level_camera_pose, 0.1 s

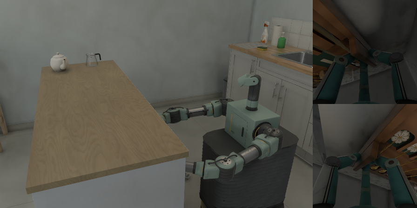R -200 978 1330, -44 88 -17, 34 -1 -94, 8, tips 0 -17 145, 7 7 143, -6 6 147. L -79 979 999, -45 88 -15, 34 1 -94, 8, tips 0 17 146, 6 -7 147, -7 -7 144. Base. Camera 1598, -1 41 91, 100 1 0
R450745582456588483534499406008t500500500i500500500m500500500 L480745500455588485534501406008t500500500i500500500m500500500 B500500500

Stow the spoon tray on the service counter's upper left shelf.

R450745583456588484534499406011t500497500i502501500m498501500 L480745500456588485534501406012t500503499i503499499m498499499
